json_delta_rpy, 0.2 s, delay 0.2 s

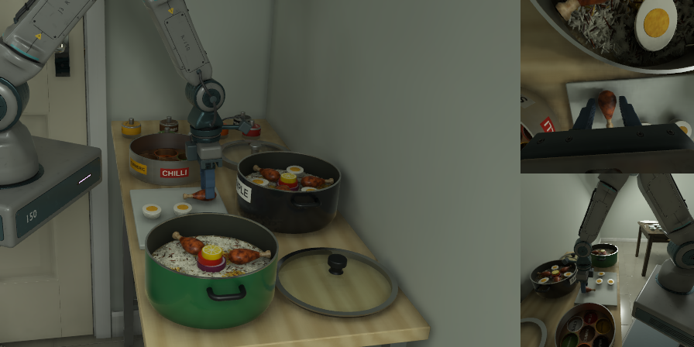R 427 227 42, 6 3 -100, 53 -85 0, 41. Base. Camera 886 -1059 668, -23 89 -39, 96 28 7

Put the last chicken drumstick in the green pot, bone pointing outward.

{"arm": {"position": {"x": -0.1, "y": -0.8, "z": -1.2}, "grip": 0.34}}
